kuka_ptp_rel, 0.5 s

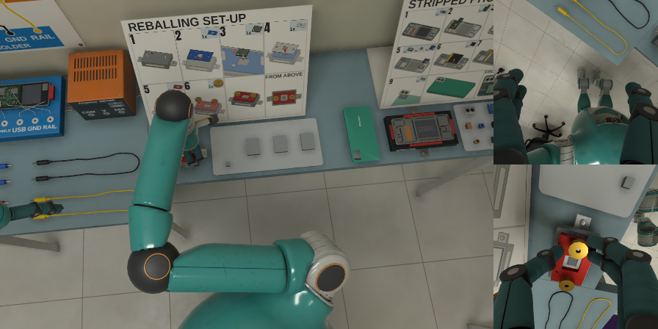R joints 165 -23 123 106 72 90 -33, 506 -165 53, 1 1 -100, -98 20 -1, 29, tips 0 -24 145, 12 23 147, -12 23 147. L joints 164 70 -87 85 -54 115 -34, 468 194 274, 0 0 -100, 0 -100 0, 126, tips 0 75 145, 12 -74 147, -12 -74 147. Torso joints 278. Base. Camera 162 -96 987, 23 -16 -96, -58 -81 0

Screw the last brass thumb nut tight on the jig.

R: PTP_REL {A1 1.28, A2 -0.11, A3 1.71, A4 0.37, A5 -0.60, A6 -1.35, A7 -58.40}
R: GRIP(29.9)
L: PTP_REL {A1 -0.03, A2 0.01, A3 -0.01, A4 0.07, A5 0.01, A6 -0.05, A7 0.03}
